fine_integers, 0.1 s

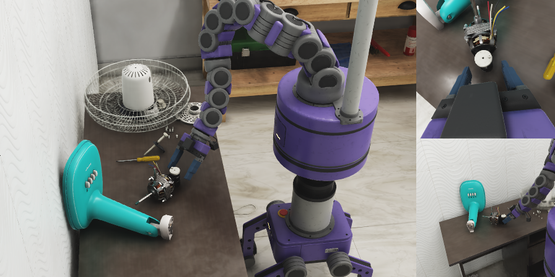R 519 89 52, 56 46 -69, 64 -77 -1, 71. Base. Camera 625 1702 1500, -10 -77 -63, -99 12 0
51885,8870,5163,-25066,-8948,-10703,7052,0,0,0

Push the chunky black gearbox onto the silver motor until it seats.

50962,8083,8625,-25013,-8973,-10701,7052,-5,5,0
